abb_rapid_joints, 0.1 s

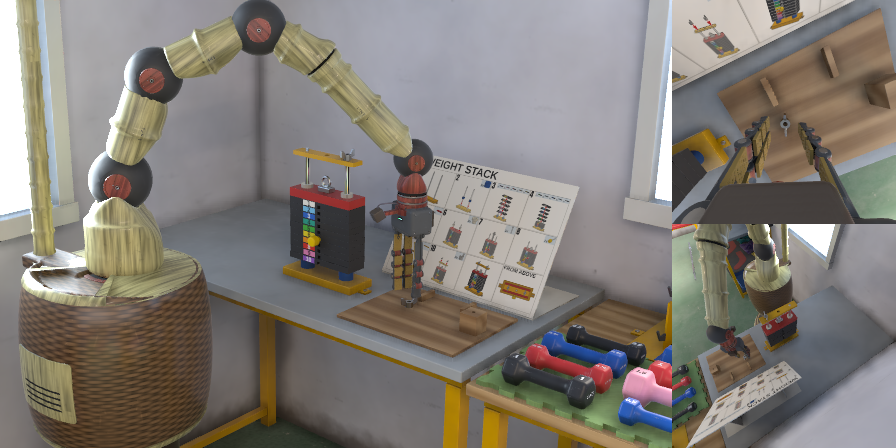R joints 47 20 35 81 0 44 -21, 443 -440 780, 0 0 -100, -44 -90 0, 46. Torso joints 91. Base. Camera -1257 -1561 1562, 75 58 -30, 62 -79 1
MoveAbsJ [46.9,19.8,34.7,81.5,0.0,43.8,-20.5], vmax, fine, tool0;
g_MoveTo 45.6;
Set_torso [91.1];
Set_base [0.0,0.0,0.0];

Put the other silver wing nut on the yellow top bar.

MoveAbsJ [46.8,19.6,35.0,81.7,-0.1,43.1,-20.4], vmax, fine, tool0;
